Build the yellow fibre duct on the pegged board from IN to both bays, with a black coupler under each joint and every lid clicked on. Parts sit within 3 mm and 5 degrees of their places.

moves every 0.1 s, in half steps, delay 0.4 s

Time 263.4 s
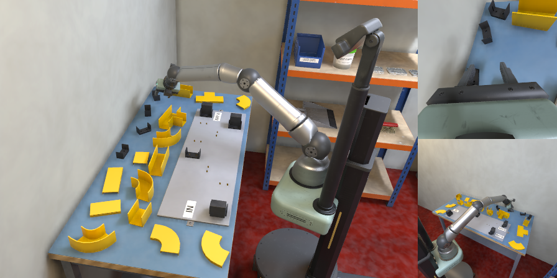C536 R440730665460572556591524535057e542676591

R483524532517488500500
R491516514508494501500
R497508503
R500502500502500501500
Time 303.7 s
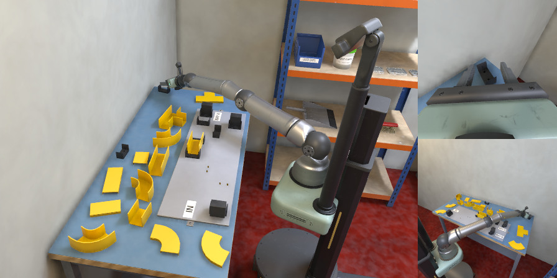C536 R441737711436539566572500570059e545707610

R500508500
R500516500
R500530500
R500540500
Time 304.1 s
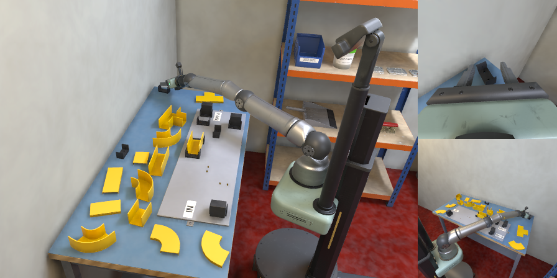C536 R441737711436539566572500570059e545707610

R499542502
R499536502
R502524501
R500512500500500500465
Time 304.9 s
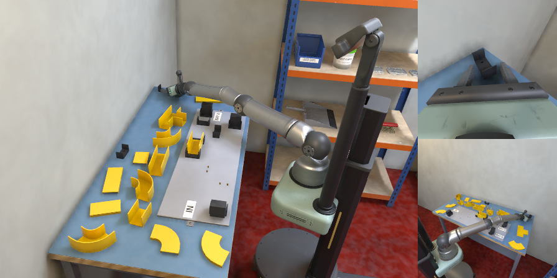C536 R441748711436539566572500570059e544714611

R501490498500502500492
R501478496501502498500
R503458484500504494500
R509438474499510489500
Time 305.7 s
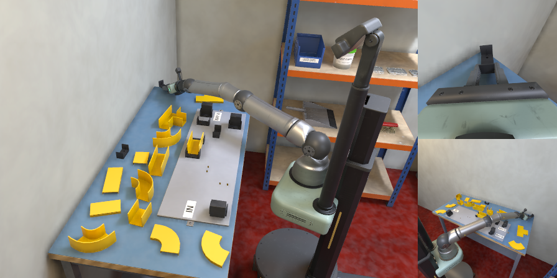C536 R442740707440541569574497567031e543701606

R535474404498520493500
R537490392497518497500
R539498386496516499500
R537502386496516499500
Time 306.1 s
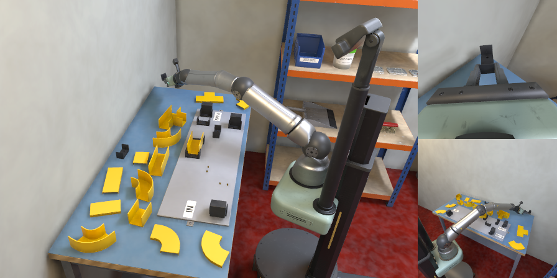C536 R449725692455547576582487556031e538678585

R537504386498518499500
R537504386498518499500
R536502383498516499500e508492378
R536502383500516500500e513498382
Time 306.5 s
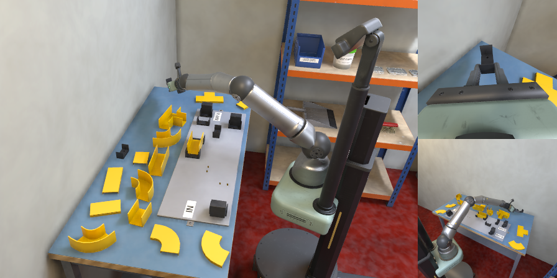C536 R457723668465550580588488546031e535666557

R536504383500516500500e519500388
R537502386500516500500e526502395
R535502385501516503500e533504399
R535504385501516503500e537508405
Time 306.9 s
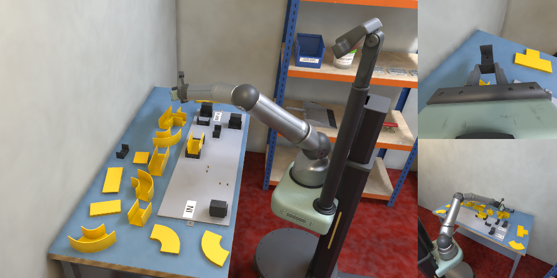C536 R466723643475550583593489535031e537663531

R536504383502516501500
R536502383503516499500
R536502383504516501500
R536502383504516501500
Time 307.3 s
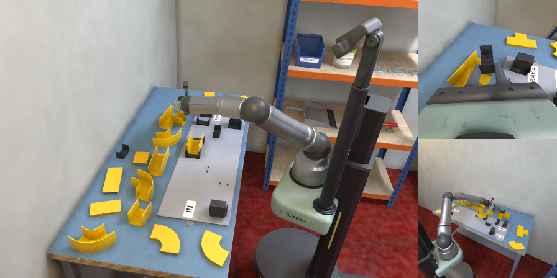C536 R475723618484549585597492523031e545663508

R536502383504516501500
R536502383504514501500e551520433
R536502381504514501500
R536502381506516502500
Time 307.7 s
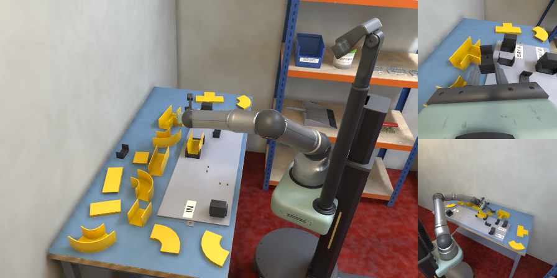C536 R483723593493547588599493511031e556665491

R535502385506516502500
R536504383506514502500e546526452
R535516387506512502500e542534453
R533532393506512502500e533540459
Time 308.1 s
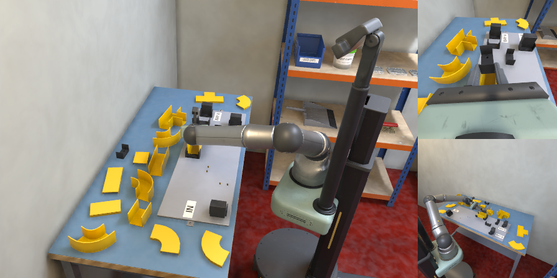C536 R492723568502544590600495500031e568668478

R527550408506510502500e521546463
R522562425503508503500e513548468
R515562450501506503500
R508556471
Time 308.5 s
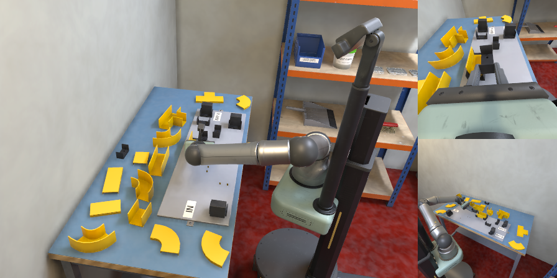C536 R500726544510541591599498490031e577675468

R503540486
R501524496500500500500
R500512500
hold
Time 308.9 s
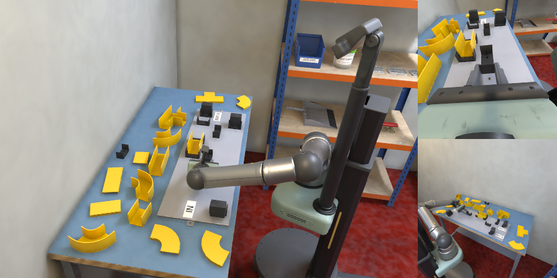C536 R503738532513539591599500485031e579683463

hold
hold
R501498498496500501500
R499498497491500501500
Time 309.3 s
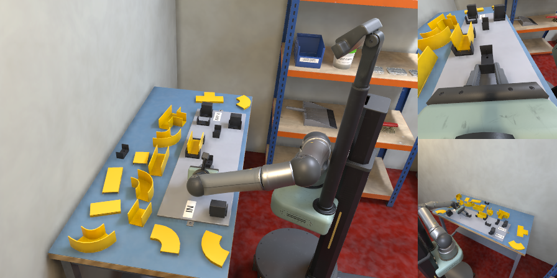C536 R503742532513539591599500485031e578685462

R498500499491500501500
R500502500493500502500
R500500500
hold
hold
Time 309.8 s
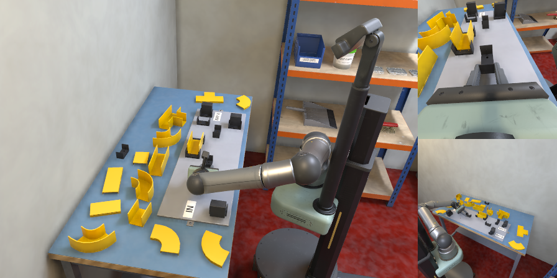C536 R503742532513543589599500485031e578682464

R500506500
R500512500
R499512502
R500512500e498512495
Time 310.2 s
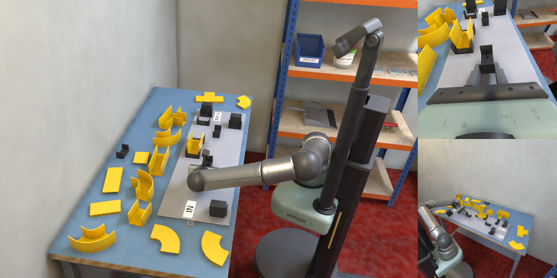C536 R503742532513545588599500485031e578681464

R500512500
R500510500
R500508500
R500506500
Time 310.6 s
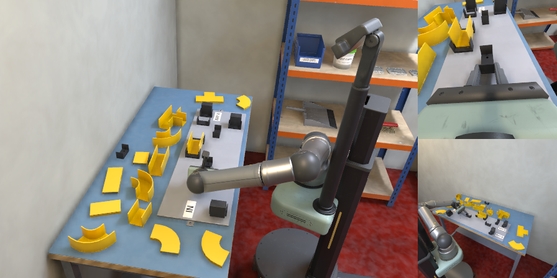C536 R503744532513545588599500485031e578683464

hold
hold
hold
R500504500498500499513
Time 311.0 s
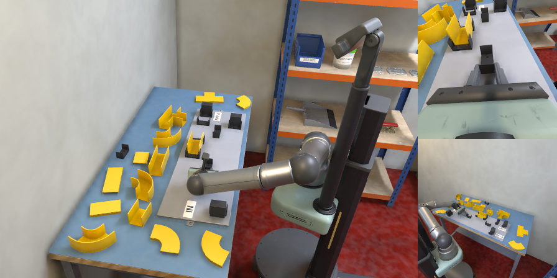C536 R503746532513545588599500485031e577684463

hold
hold
hold
R500494500
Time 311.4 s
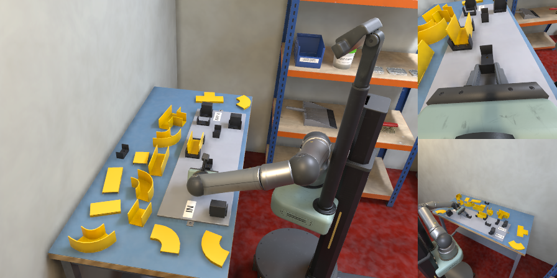C536 R503746532513545589599501485032e577684463

R500486500
R496472501
R489454502496498499500
R474442508489492494533e498456525
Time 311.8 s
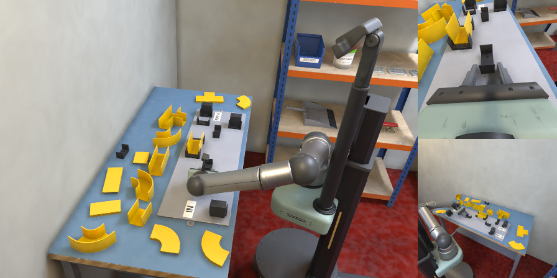C536 R503746532513545588599500485044e577684463

R454438518482484490500
R428448524475476485500
R409462532470468481500
R395480536467462480500e439450579
